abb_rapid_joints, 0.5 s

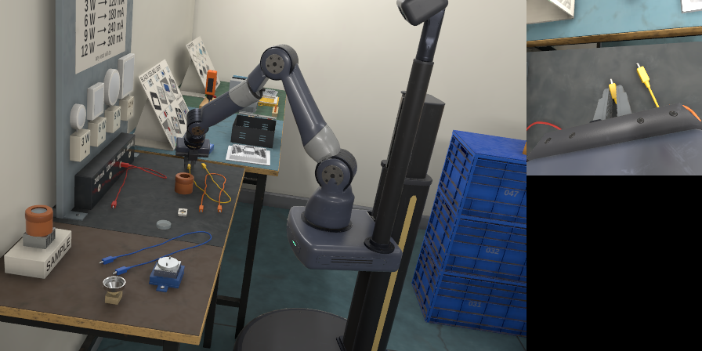R joints 27 43 87 -41 42 89, 483 -325 16, 3 -51 -86, -100 -6 -1, 11. Torso joints 403. Base. Camera 595 1465 704, -19 -91 -36, -98 16 13
MoveAbsJ [27.0,42.9,86.6,-41.3,41.6,89.3], vmax, fine, tool0;
g_MoveTo 11.0;
Set_torso [402.9];
Set_base [0.0,0.0,0.0];

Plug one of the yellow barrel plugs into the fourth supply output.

MoveAbsJ [26.6,39.8,86.4,-39.0,43.6,85.2], vmax, fine, tool0;
g_MoveTo 0.0;
Set_base [0.2,0.0,0.0];
